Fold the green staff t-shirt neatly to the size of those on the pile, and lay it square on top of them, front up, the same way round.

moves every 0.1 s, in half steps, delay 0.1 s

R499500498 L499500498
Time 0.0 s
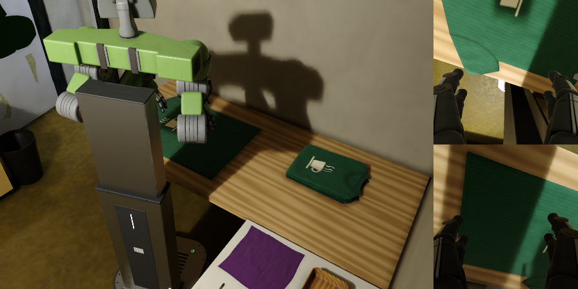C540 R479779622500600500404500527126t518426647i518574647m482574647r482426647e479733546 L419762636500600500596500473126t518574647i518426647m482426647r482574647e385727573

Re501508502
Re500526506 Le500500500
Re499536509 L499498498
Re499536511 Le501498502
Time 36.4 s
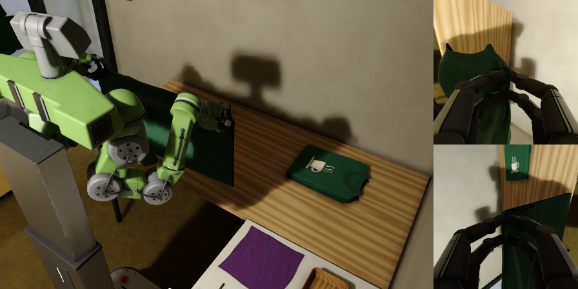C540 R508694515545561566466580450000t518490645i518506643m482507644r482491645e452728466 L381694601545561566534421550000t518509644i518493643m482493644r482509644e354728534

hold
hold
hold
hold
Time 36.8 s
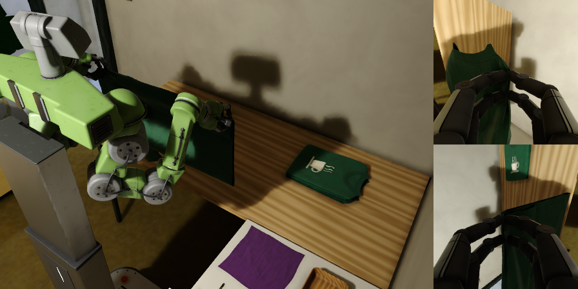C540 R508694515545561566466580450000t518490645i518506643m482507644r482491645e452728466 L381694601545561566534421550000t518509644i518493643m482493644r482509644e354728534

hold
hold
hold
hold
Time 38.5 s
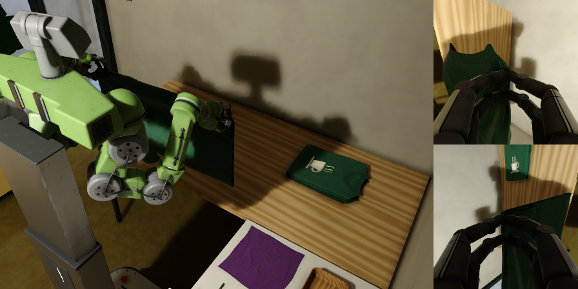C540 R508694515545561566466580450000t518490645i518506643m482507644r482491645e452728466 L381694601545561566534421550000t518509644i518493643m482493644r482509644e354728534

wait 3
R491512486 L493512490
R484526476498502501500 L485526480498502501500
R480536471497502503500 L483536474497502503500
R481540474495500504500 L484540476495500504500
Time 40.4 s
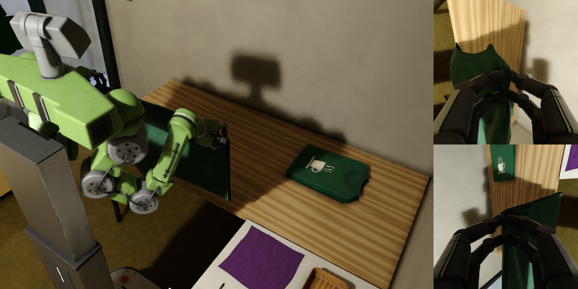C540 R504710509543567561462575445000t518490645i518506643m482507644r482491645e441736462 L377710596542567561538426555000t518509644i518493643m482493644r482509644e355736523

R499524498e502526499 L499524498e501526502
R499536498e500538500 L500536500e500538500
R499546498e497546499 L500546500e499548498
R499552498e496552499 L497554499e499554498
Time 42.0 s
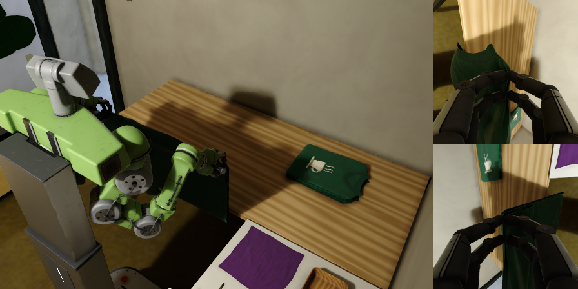C540 R504743509543567561462575445000t518490645i518506643m482507644r482491645e440769462 L377743596542567561538426555000t518509644i518493643m482493644r482509644e355770522

Le499516504
hold
hold
hold
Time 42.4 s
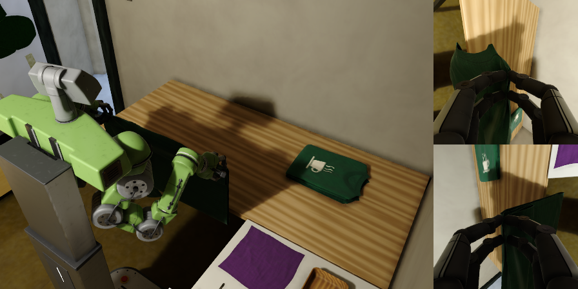C540 R504747509543567561462575445000t518490645i518506643m482507644r482491645e441773462 L378747596542567561538426555000t518509644i518493643m482493644r482509644e355774523

hold
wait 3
R507512508495500504500 L503512510497500503500
R514526517490498507500 L509526520492498507500
R518536524488498508500 L515536527490498507500
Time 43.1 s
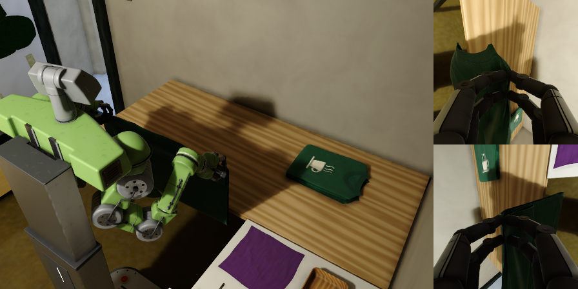C540 R504748509543567561462574445000t518490645i518506643m482507644r482491645e441773463 L377748596542567561538426555000t518509644i518493643m482493644r482509644e355774523

R519540528488500508500 L517540528488500508500
R520544531488500508500 L520544531486500509500
R523546533486500509500 L521546533487500511500
R524550536484500509500 L523550535485500511500
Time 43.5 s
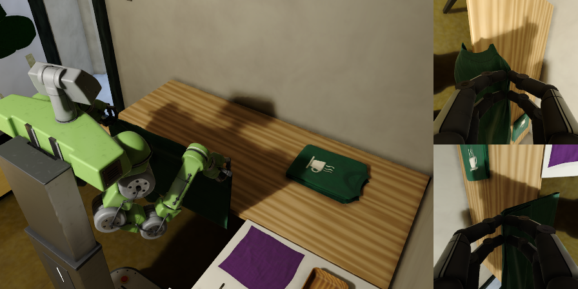C540 R509757516537576554457565438000t518490645i518506643m482507644r482491645e444772464 L381757603537576554543435563000t518509644i518493643m482493644r482509644e356773526

R527552538484500509500 L525552538485500511500
R527554540483500512500 L526556542485500511500t500471481
R528556542483500512500 L528556543483498512500
R529556545483500512500 L528556543483498512500
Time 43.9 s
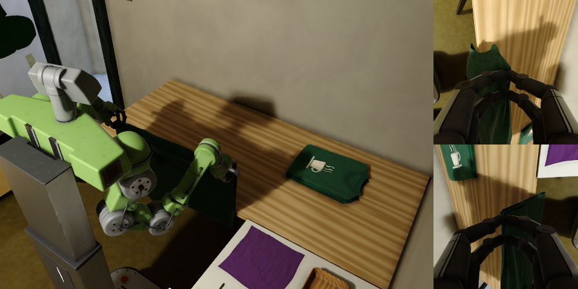C540 R514769523530585544452553430000t518490645i518506643m482508644r482491645e449771469 L387769611530585544548447570000t518509644i518493643m482493644r482509644e358772532

R531556545483502512500 L528558543483500512500
R531556545483502512500 L529558545483500512500
R531556545483500512500 L530556547483500512500
R531556545482500510500 L530556547483500512500m500540469
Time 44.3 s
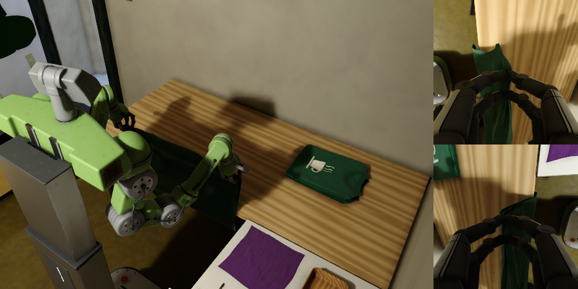C540 R520780532523591534448541425000t518490645i518506643m482507644r482491644e457769476 L392780619523591533552460575000t518509644i518493643m482492644r482509644e362771542

R531556545482500510500 L529554545485500511500
R530552543484500509500 L528552543487500511500
R530550541486500509500 L528550543486500509500
R527548540488500508500 L528546542486500509500
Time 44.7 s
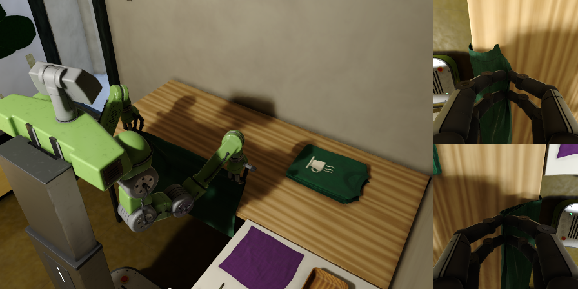C540 R527794543513597519445524420000t518490645i518506643m482508644r482491644e466767486 L400794630513597520555476580000t518509644i518493643m482492644r482509644e368769553

R527544538488500508500 L525542538488500508500
R524540536488500508500 L522540535490498507500
R523536533490500507500 L521536533490498507500
R519530528494502506500 L518532530491500505500
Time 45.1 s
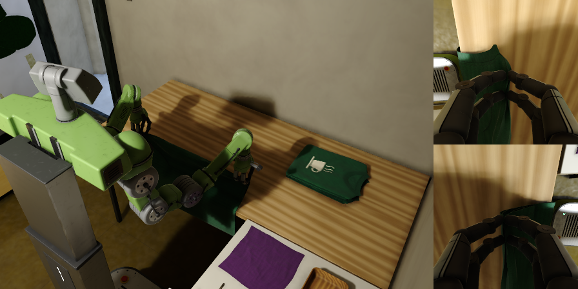C540 R533804551506599509444511418000t518491645i518506643m482508644r482491644e474763495 L405804638507599510556488582000t518509644i518493643m482492644r482509644e374766563

R517524522495502504500 L514524525493500504500
R508514512496500501500 L508514512i500539470
hold
Rm500459468
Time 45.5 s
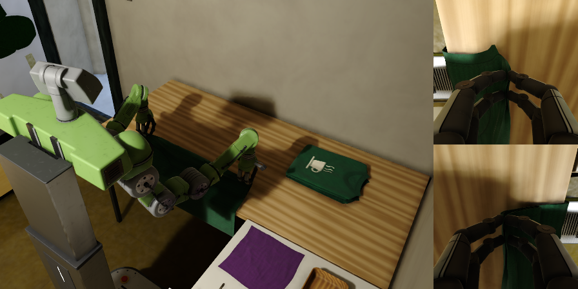C540 R536810556503600504443505418000t518491645i518506643m482508644r482492644e479760501 L409809643503600504556495583000t518509644i518493643m482492644r482509644e378762570

hold
hold
hold
R502500499
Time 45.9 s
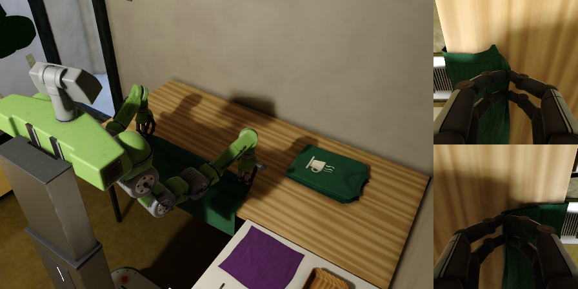C540 R536809556503600504444505418000t518491645i518506643m482508644r482492644e479761501 L409809643503600504556495583000t518509644i518493643m482492644r482509644e377763570

R502500499
R502498499
hold
hold
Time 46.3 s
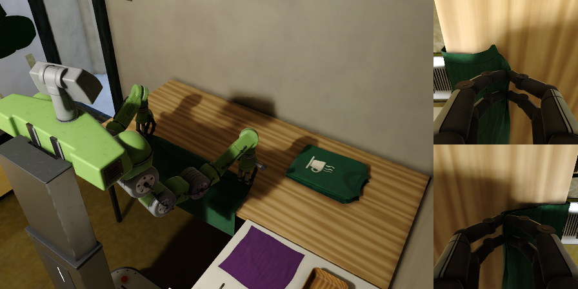C540 R537810556503600504444505418000t518491645i518506643m482508644r482492644e479760501 L409809643503600504556495583000t518509644i518493643m482492644r482509644e377763570

hold
hold
hold
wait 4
B503500500
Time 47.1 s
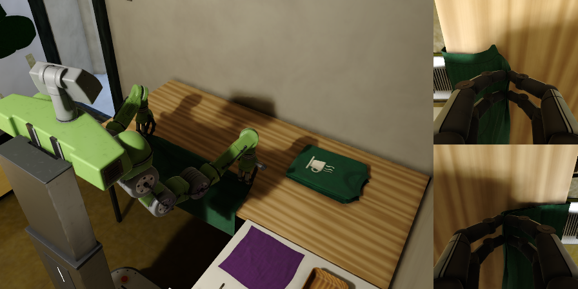C540 R537810556503600504444505418000t518491645i518506643m482508644r482492644e479760501 L409809643503600504556495583000t518509644i518493643m482492644r482509644e377763570

B509500500
B516500500
B523500500
B530500500
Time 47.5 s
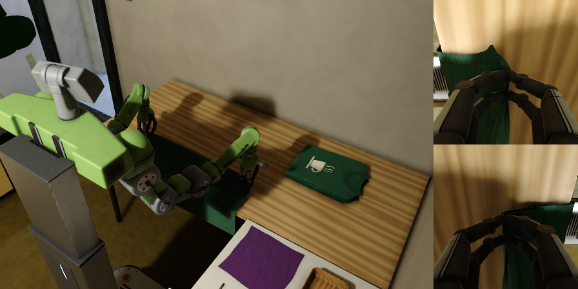C540 R538809558503600505444506418000t518491645i518506643m482508644r482492644e481760504 L410809645503600505556494583000t518509644i518493643m482492644r482509644e379763573

L501500502 B536500500
B541500500
B546500500
B549500500
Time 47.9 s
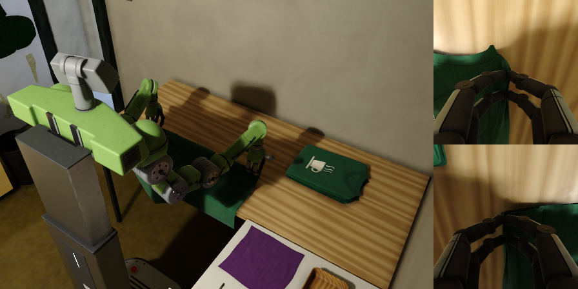C540 R547810571503600504444505418000t518491645i518506643m482508644r482492644e489760516 L419809657503600504556495583000t518509644i518493643m482492644r482509644e388762585

B551500500
B554500500
B555500500
B555500500
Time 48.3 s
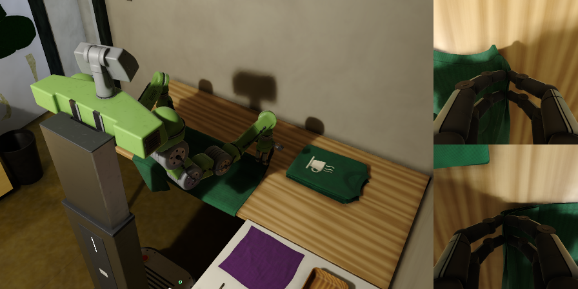C540 R560810591503600504444505418000t518491645i518506643m482508644r482492644e501760533 L433809678503600505556494583000t518509644i518493643m482492644r482509644e400763602

B553500500
B552500499
B549500499
B545500500
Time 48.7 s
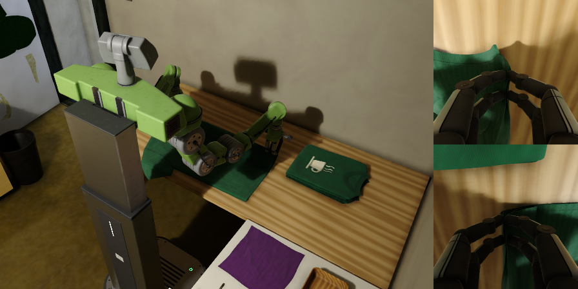C540 R572810607503600504443505418000t518491645i518506643m482508644r482492644e514760552 L444810694503600504556495582000t518509644i518493643m482492644r482509644e412763621

B540500501
B535500500
B530500500
B523500500
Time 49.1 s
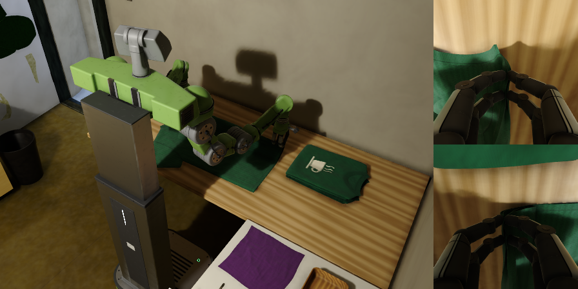C540 R582810623503600504443505418000t518491645i518506643m482508644r482492644e524761566 L455809710503600504556495582000t518509644i518493643m482492644r482509644e422763635

B516500500
B509500500
hold
hold
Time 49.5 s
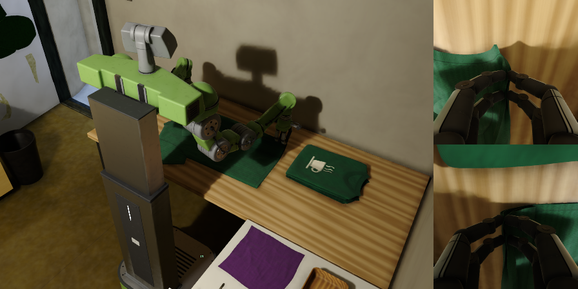C540 R586810628503600504443505418000t518491645i518506643m482508644r482492644e528761572 L458810715503600504556495582000t518509644i518493643m482492644r482509644e426763641

hold
hold
hold
hold
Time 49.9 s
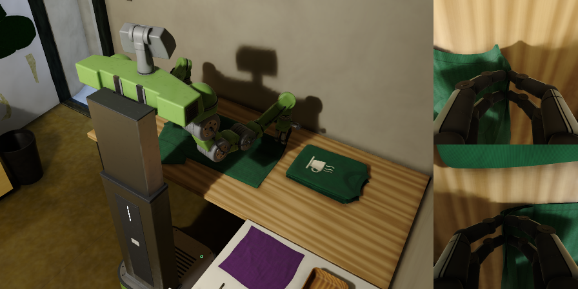C540 R585809627503600504444505418000t518491645i518506643m482508644r482492644e528760572 L458809714503600505556494583000t518509644i518493643m482492644r482509644e426763641

hold
hold
hold
R502506506498500501500 L503506503498500501500
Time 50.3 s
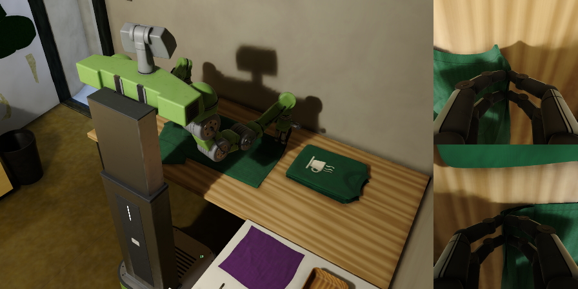C540 R586810628503600504444505418000t518491645i518506643m482508644r482492644e528760573 L458809714503600504556495582000t518509644i518493643m482492644r482509644e426763642

R507516515497500503500 L509516510497500503500
R510524520495500504500 L514524517495500504500
R513526521495500504500 L515528520495500504500
R515530520 L513530521
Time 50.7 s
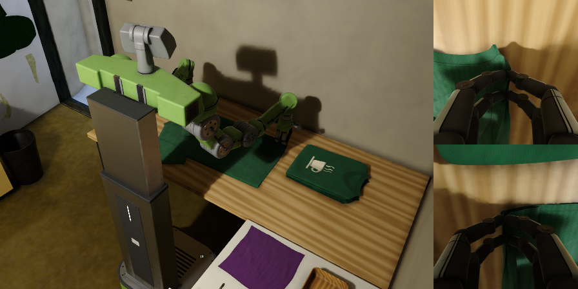C540 R587814631501600501443501418000t518491645i518506643m482508644r482492644e531758576 L460813717501600502556498583000t518509644i518493643m482492644r482509644e428761645

R514530519 L513530521
R512530517 L512530519500500500500
R512528517 L512528517
R509526516500500500500 L509526516
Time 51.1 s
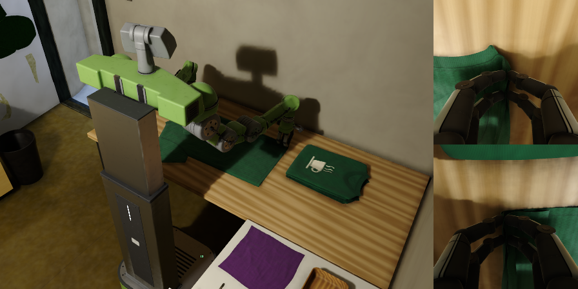C540 R591820635500600500443500417000t518491645i518506643m482508644r482492644e534755580 L463820722500600500556500583000t518508644i518493643m482492644r482509644e431757650

R508520512 L508520512
R504510507 L504510505
L500502500
hold
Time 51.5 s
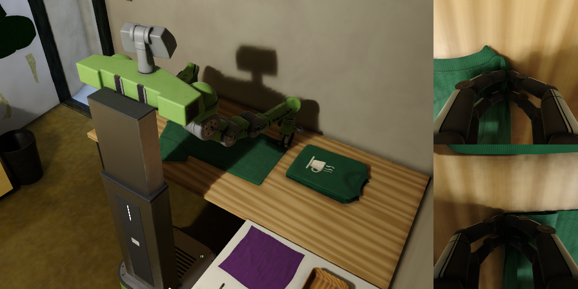C540 R592824638500600500443500418000t518491645i518506643m482508644r482492644e537752584 L465824724500600500556500583000t518508644i518493643m482492644r482509644e433754653

hold
Rt500530480i500462472m500460469r500540470 Li500539471r500460470
R499498496t500523487i500471482m500468479r500531480 L497498499t500479488i500530481m500531480r500469480
R499496496t500503497i500495498m500493496r500507496 L497494497t500498498i500506497m500507496r500493496
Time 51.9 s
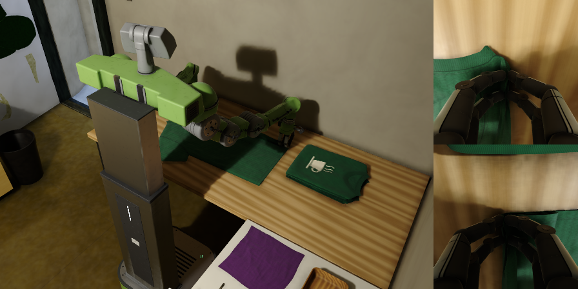C540 R592824638500600500443500417000t518490645i518506643m482508644r482492644e537752584 L465824724500600500556500583000t518509644i518493643m482492644r482509644e433755653

R497494497t500495501i500508503m500506502r500495502 L497492497t500506502i500493503m500494502r500506502
R497490497t500488501i500517504m500514502r500486502 L499492496t500514502i500484503m500485502r500514502
R497486497t500492502i500515504m500511502r500489503 L499488496t500509503i500486504m500488503r500510503
R499476496t500491501i500513502m500512501r500488501 L499476496t500509501i500488501m500488501r500511501
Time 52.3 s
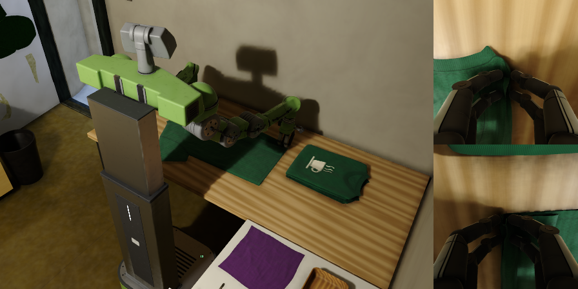C540 R592823638500600500443500418011t518485646i518512645m482513646r482487645e537752583 L465823724500600500556500583011t518515646i518488645m482487645r482514645e433755653

R496462495t500497500i500504500m500504500r500496500 L496460495t500502500i500496500m500496500r500504500
R489440487t500493500i500507500m500507500r500493500 L491440486t500507500i500493500m500493500r500507500
R485422478t500498500i500502500m500502500r500498500 L485424478t500502500i500498500m500498500r500502500
R476414464t500493500i500507500m500507500r500493500 L476416464t500507500i500493500m500494500r500506500
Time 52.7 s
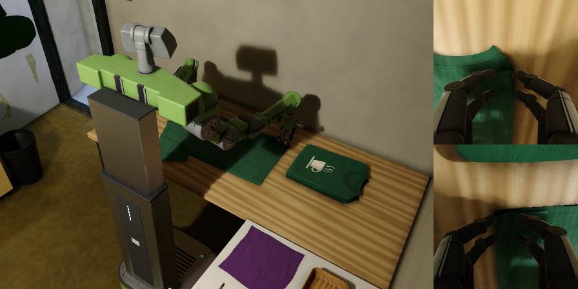C540 R591814636500600500443501418033t518475647i518524647m482524647r482475647e536752582 L464814723500600501556499583033t518525647i518475647m482475647r482525647e432755652

R468418451t500490500i500511500m500511500r500489500 L468418451t500510500i500490500m500490500r500510500
R458430440t500488500i500512500m500512500r500488500 L460430439t500512500i500488500m500488500r500512500
R457446438 L457446438
R472470457 L472470457r500505500
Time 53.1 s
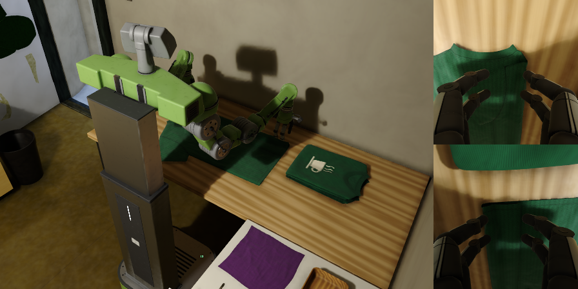C540 R584798626501600501443501418055t518464647i518535647m482535647r482465647e530753575 L457798713501600502556498583054t518536647i518465647m482465647r482534647e428756644

Rm500502500
Ri500501500 L499500498
R501502502
B499500500
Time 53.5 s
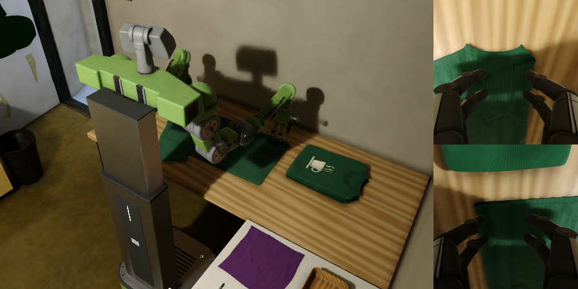C540 R582796623500600500443500418059t518462647i518537647m482538647r482462647e527753572 L455796709500600501556499583059t518538647i518463647m482463647r482537647e426755640

B490500500
B475500500
B463500500
B461500500
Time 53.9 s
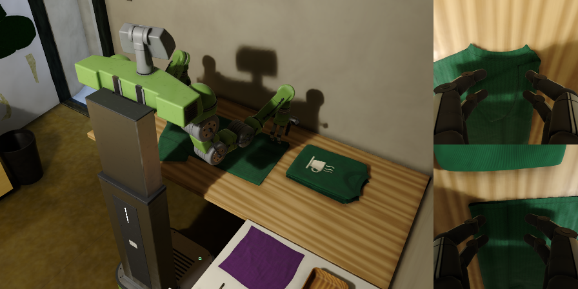C540 R580797620499600500443499418059t518462647i518538647m482538647r482462647e525753568 L453797707500600500556500583059t518538647i518463647m482463647r482537647e423755637

B470500500
B485500500
hold
hold
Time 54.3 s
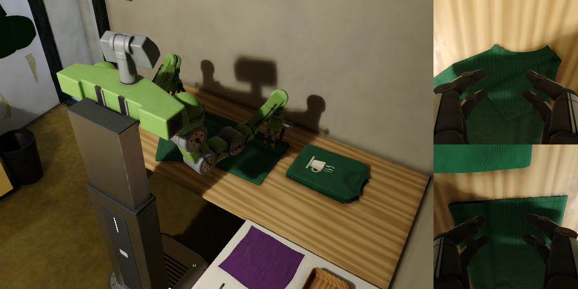C540 R571794607501600501444501417060t518462647i518538647m482538647r482462647e518753558 L444794693501600501556499583059t518538647i518462647m482463647r482537647e416755626

hold
hold
hold
hold
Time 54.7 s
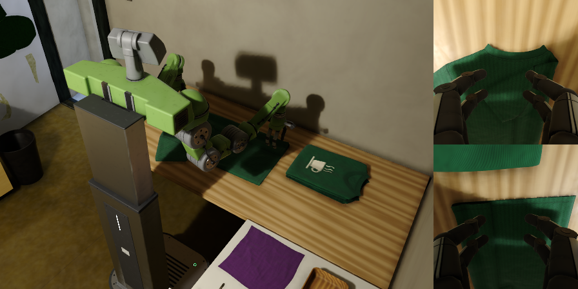C540 R573796610500600500443500418060t518462647i518538647m482538647r482462647e518753558 L446796697500600500556500583059t518538647i518462647m482463647r482537647e417755627

hold
hold
hold
R499500498t500501500 L499500496
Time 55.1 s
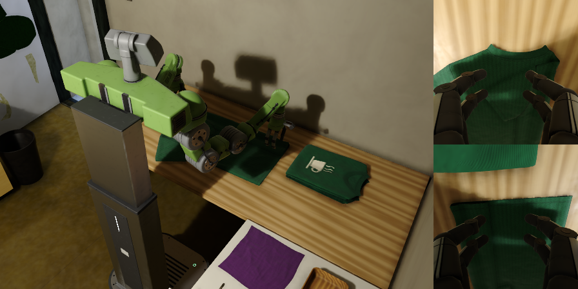C540 R572796609500600500443500418060t518462647i518538647m482538647r482462647e518753558 L445795695500600501556499583059t518538647i518462647m482463647r482537647e417755627

R492498488 L493496479502496499500
R485498480502498499500i500499500m500499500r500501500 L490496461503492497500t500499500i500501500m500501500r500499500
R481500474t500504499i500493499m500494499r500506499 L488498447505490496500t500495499i500507499m500507499r500493499
R481502472502500499500t500502500i500498500m500498500r500502500 L488500441503490497500t500498500i500502500m500502500r500498500
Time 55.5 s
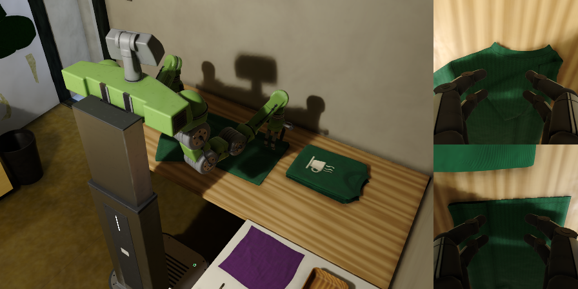C540 R571796607500600501444501417058t518463647i518537647m482537647r482463647e517754556 L444796691501600502553497585059t518537647i518463647m482463647r482537647e415757623

R479504473t500505499i500494499m500494499r500506499 L488502437503488497500t500494499i500508499m500507499r500492499
R478506471t500509499i500488498m500488498r500512498 L488504435503486497500t500500501i500500501m500500501r500500501
R477508467500500500500t500501500i500497500m500498500r500502500 L486504429501486497500t500499500
R477510465t500505499i500492499m500493499r500507499 L484504423501486497500i500500501m500500501r500500501
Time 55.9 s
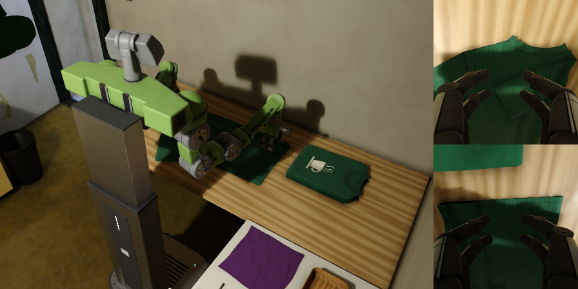C540 R567797602501600502444502417046t518469646i518530646m482531646r482470646e512757552 L442796680503600505546494588048t518533646i518469646m482468646r482531646e411763611

R476510464t500498501i500505501m500504501r500496501 L485504419501484497500t500499500i500501500m500501500r500499500
R476510464500500500500t500500501i500503501m500502501r500498501 L485506419499482498500t500497500i500503500m500503500r500498500
R474512464t500499501i500504501 L485508419497482499500t500495499i500507498m500507498r500493498
R475514466t500502501i500499501m500499501r500501501 L486510416497482499500t500498500i500503500m500503500r500497500
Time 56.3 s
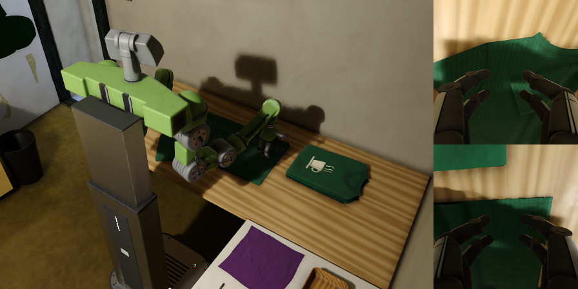C540 R562800594501600502444502417044t518470646i518530646m482530646r482470646e506760545 L439797661505600508534491594047t518532647i518469647m482469647r482532647e405767596

R476516464t500503499i500495499m500495499r500505499 L486512414497482499500t500497500i500505499m500505499r500494499
R476518464t500510497i500484496m500484496r500516496e472506471 L485514412496480499500t500490498i500514497m500514497r500486497
R476520464498500501500t500503500i500497500m500497500r500503500 L483516413494478502500t500497500i500502500m500502500r500498500
R478520465t500507499i500491498m500491498r500509498 L484520415494478502500t500493499i500510498m500509498r500491498
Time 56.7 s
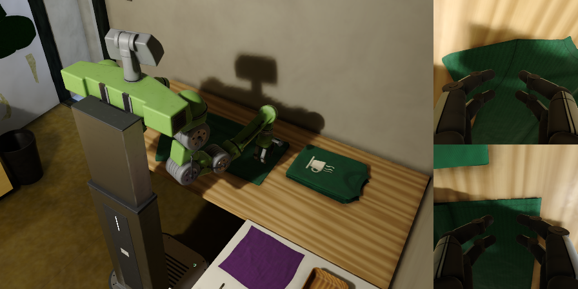C540 R557803588501600502444502417034t518474646i518524645m482524645r482476645e500763539 L436799646505600508523492597035t518527646i518476646m482475646r482524646e398771581

R479522467498500501500t500498502i500504502m500504502r500496502 L487526418492480502500t500501502i500496502m500496502r500504502
R480524471t500499501 L489528424492484502500t500500501
R484524476499500503500 L490528434492486502500
R485524480 L492528442494490502500
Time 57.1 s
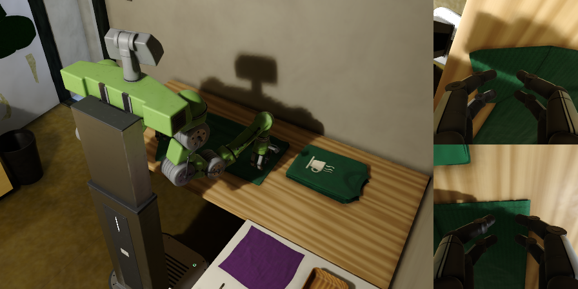C540 R553808580500600501444501417031t518476647i518523646m482523646r482477646e495766534 L433804627502600504508496600030t518524647i518477646m482477646r482523646e390773569

R488524481 L493534452497494503500
R489526485 L496540459497496503500
R492524488 L497540470496496501500
R493520490 L499536475
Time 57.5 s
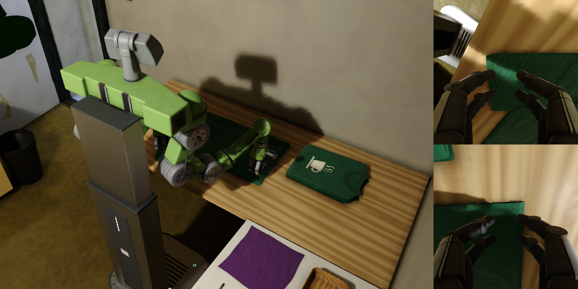C540 R550814577500600501444500417032t518476647i518524646m482524646r482476646e492769531 L432812618500600502503498600032t518524647i518476647m482476647r482524647e384777563

R494512494 L500524485
L498508494498500501500
hold
hold
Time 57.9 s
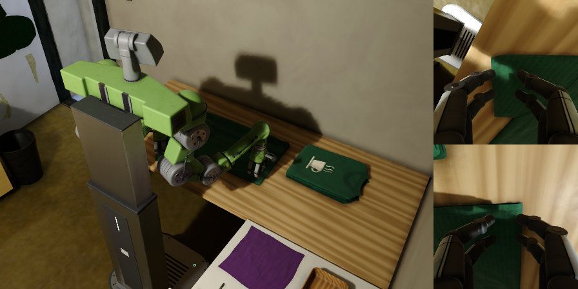C540 R550816576500600501444500417032t518476647i518524646m482524646r482476646e490771530 L431816615500600501502499600032t518524647i518476647m482476647r482524647e382781562

hold
hold
L500500500
R497498499
L498500501
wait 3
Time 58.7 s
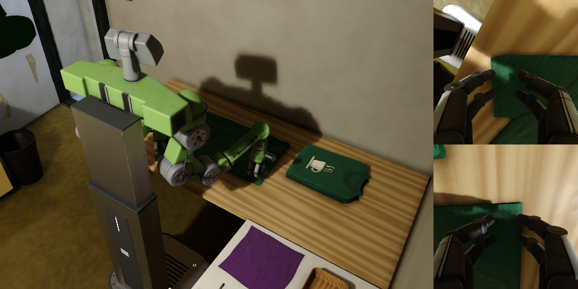C540 R549816576500600501444500417032t518476647i518524646m482524646r482476646e490771530 L431816615500600500502500600032t518524647i518476647m482476647r482524647e383780562

R501516491497500499500 L505516496500498500500
R503534484497502499500 L511534494500494500500
R502540487e496530493 L509540495e496522499
R500534494e497526497 L504534499e494510495
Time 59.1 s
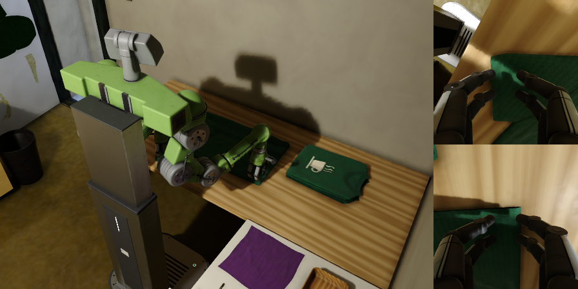C540 R550820574500600499443499418032t518476647i518524646m482524646r482476646e490772529 L433821615500600500500500600032t518524647i518476647m482476647r482524647e383783562

R501524497e497516499 L499526498e496506495
R499516498e497506499 L497516499e497504497
R497510499 L497510499
hold
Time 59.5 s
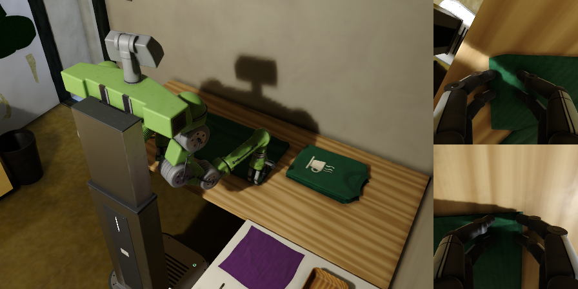C540 R550825574500600500443500418031t518476646i518524646m482524646r482476646e489776529 L433825615500600500500500600032t518524647i518476647m482476646r482524647e382785562

hold
R500504500i500501500
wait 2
R497506499r500499501 L498508501
R497508499t500502500i500498500m500498500r500501500 L498510501t500498500i500501500m500502500r500498500
R500508500t500506499i500491498m500491498r500509498 Lt500494498i500508498m500508498r500492498
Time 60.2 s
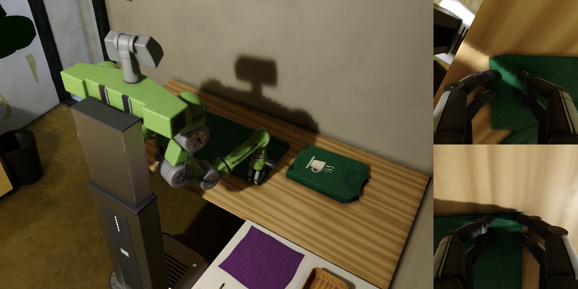C540 R550825574501600500443500418032t518476646i518524646m482524646r482476646e489776529 L433825615500600500499500600032t518524647i518476646m482476646r482524647e382785562

R501508502t500515495i500479493m500479493r500521493 L499510503t500487496i500518494m500518494r500482494
R501508504t500524489i500467484m500466484r500534484 L499508504t500479491i500530487m500530487r500470486
R501504504t500525488i500467481m500466481r500534481 L499506504t500474487i500536480m500536480r500464479
R501500502t500516494i500480490m500478489r500523489 L497502505t500482492i500524487m500525487r500474486
